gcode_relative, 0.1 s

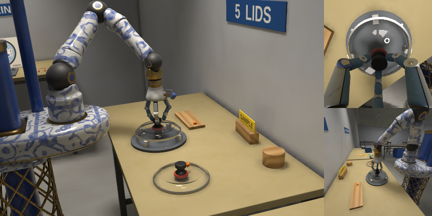R 437 5 104, 0 -1 -100, -99 -15 0, 41, tips 0 -27 146, 26 14 147, -24 15 147. Base. Camera 77 -1407 667, 25 91 -33, 96 -28 -7

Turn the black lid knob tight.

G91 G1 X0.0 Y0.0 Z0.0 A0.0 B0.0 C-0.5 S35.9
M100 (thumb) 0.0 1.6 -0.1
